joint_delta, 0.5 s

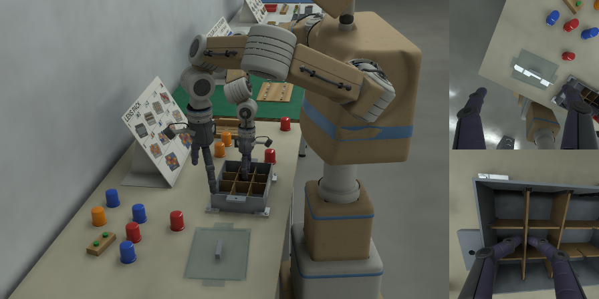R joints 76 29 -115 113 -58 -25 91, 280 -189 41, 3 10 -99, 21 97 10, 7, tips 0 -12 145, 0 12 147. L joints 125 28 -121 101 -71 27 -91, 401 248 307, 0 0 -100, 33 -95 0, 126, tips 0 75 146, 0 -74 147. Torso joints 594. Base. Camera 339 1329 933, 1 -89 -46, -100 1 -4

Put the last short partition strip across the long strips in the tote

R571571523594442539533501t500499500i500500500 B500500500
